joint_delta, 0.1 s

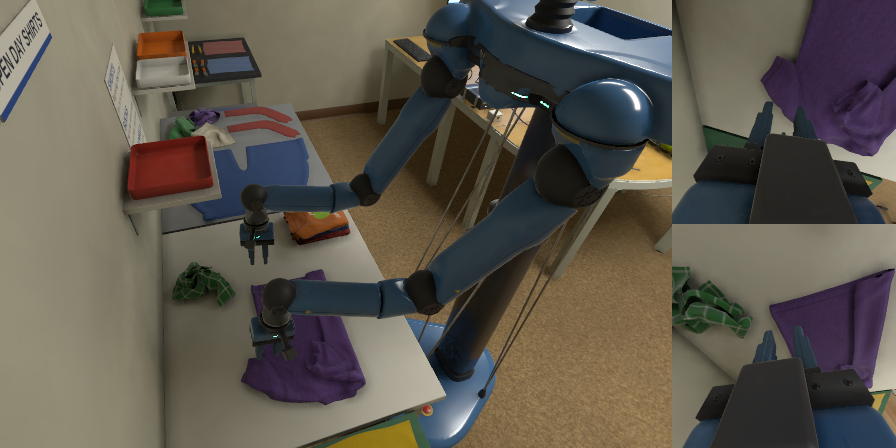R joints 2 24 79 4 -99 99, 593 -217 132, 7 7 -100, -98 18 -5, 28. L joints -13 27 72 0 -88 -77, 628 87 128, 20 -5 -98, -98 -1 -20, 32. Torso joints 752. Base. Camera 650 606 1023, -25 -69 -68, -95 32 3

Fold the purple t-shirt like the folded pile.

R483523470471506440500 L503518482504491498500 B500500500
